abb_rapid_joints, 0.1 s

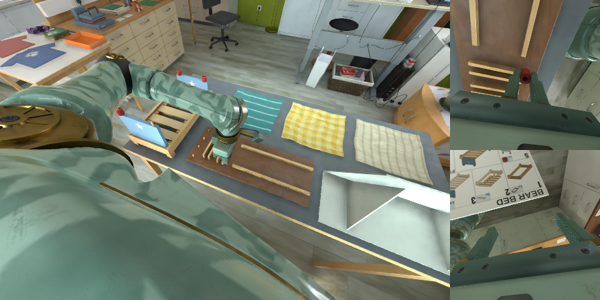R joints 141 38 -141 70 -111 130 -51, 478 -427 385, -20 -28 -94, 32 -93 20, 110. L joints 71 55 -90 129 99 -101 31, 329 210 70, 0 0 -100, -97 -25 0, 19. Torso joints 420. Base. Head 37 56. Camera 97 43 545, 44 34 -83, 60 -80 0
T_ROB_R: MoveAbsJ [140.8,38.3,-141.1,70.1,-111.0,129.7,-50.7], vmax, fine, tool0;
T_ROB_R: g_MoveTo 110.0;
T_ROB_L: MoveAbsJ [70.7,54.5,-90.2,128.7,99.2,-101.2,31.2], vmax, fine, tool0;
T_ROB_L: g_MoveTo 19.4;
Set_torso [420.2];
Set_base [0.0,0.0,0.0];
Set_head [37.2,56.2];

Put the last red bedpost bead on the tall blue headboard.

T_ROB_R: MoveAbsJ [140.8,38.3,-141.1,70.2,-111.1,129.7,-50.6], vmax, fine, tool0;
T_ROB_L: MoveAbsJ [77.3,57.9,-88.7,132.4,108.6,-105.2,32.5], vmax, fine, tool0;
T_ROB_L: g_MoveTo 0.0;
Set_base [0.1,0.2,0.0];
